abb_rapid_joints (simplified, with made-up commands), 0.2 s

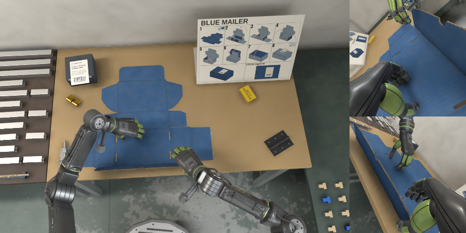R joints 59 51 -63 127 51 -59 32, 440 -85 63, 16 15 -98, 73 65 21, 56, tips 15 12 124, 21 82 125, 4 83 125, -12 83 122, -28 85 109. L joints 54 25 -34 76 75 -89 -52, 543 129 17, 2 0 -100, -13 99 0, 48, tips 16 -15 124, 21 -78 125, 4 -78 125, -12 -79 122, -27 -81 109. Torso joints 298. Base. Camera 176 -85 1290, 35 3 -94, 8 -100 0
T_ROB_R: MoveAbsJ [58.7,51.0,-63.3,126.7,51.3,-58.8,31.9], v10, fine, tool0;
T_ROB_R: g_MoveTo 55.7;
T_ROB_R: Set_thumb [15.1,11.7,124.4];
T_ROB_R: Set_index [20.8,81.9,125.3];
T_ROB_R: Set_middle [4.0,82.9,125.0];
T_ROB_R: Set_ring [-12.4,82.9,121.8];
T_ROB_R: Set_little [-27.9,84.7,109.0];
T_ROB_L: MoveAbsJ [53.6,24.6,-34.5,75.6,75.3,-89.1,-51.8], v10, fine, tool0;
T_ROB_L: g_MoveTo 48.4;
T_ROB_L: Set_thumb [15.5,-14.8,124.2];
T_ROB_L: Set_index [21.2,-78.0,125.0];
T_ROB_L: Set_middle [3.9,-78.4,125.1];
T_ROB_L: Set_ring [-12.4,-79.0,121.7];
T_ROB_L: Set_little [-27.5,-81.1,109.3];
Set_torso [297.7];
Set_base [0.0,0.0,0.0];

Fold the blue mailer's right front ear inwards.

T_ROB_R: MoveAbsJ [55.8,50.2,-64.7,124.6,48.1,-56.2,30.8], v150, fine, tool0;
T_ROB_R: g_MoveTo 55.9;
T_ROB_R: Set_thumb [15.3,12.1,124.4];
T_ROB_R: Set_index [20.8,82.0,125.3];
T_ROB_R: Set_middle [4.1,83.4,125.1];
T_ROB_R: Set_ring [-12.4,83.1,121.8];
T_ROB_R: Set_little [-27.8,84.7,109.0];
T_ROB_L: MoveAbsJ [52.1,24.4,-34.8,74.6,75.1,-88.0,-53.4], v60, fine, tool0;
T_ROB_L: g_MoveTo 47.1;
T_ROB_L: Set_thumb [13.7,-18.9,124.3];
T_ROB_L: Set_index [22.1,-82.8,125.5];
T_ROB_L: Set_middle [4.0,-78.4,125.4];
T_ROB_L: Set_ring [-12.5,-79.7,121.7];
T_ROB_L: Set_little [-27.4,-81.0,109.3];
